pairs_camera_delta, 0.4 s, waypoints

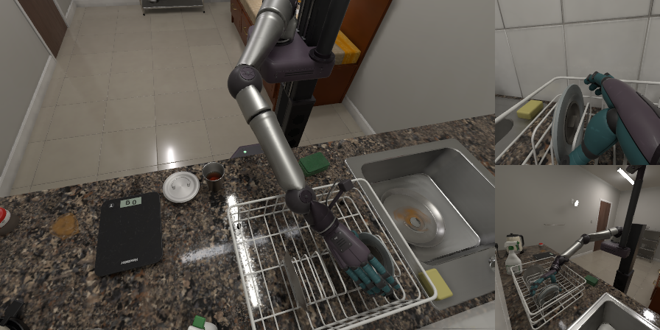R 314 235 577, 72 50 49, 20 52 -83, 96, tips 17 -32 111, 21 126 111, 4 123 114, -12 121 113, -29 118 92. Camera 679, 6 -58 -82

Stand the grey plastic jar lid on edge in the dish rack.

position x=-13 y=-13 z=-11 rotation rx=+0.0 ry=-0.4 rz=+0.0 thumb thumb_x=-3 thumb_y=+0 thumb_z=-1 index index_x=+0 index_y=-1 index_z=+0 middle middle_x=+0 middle_y=+2 middle_z=+0 ring ring_x=+0 ring_y=+3 ring_z=-2 little little_x=+0 little_y=+3 little_z=-3
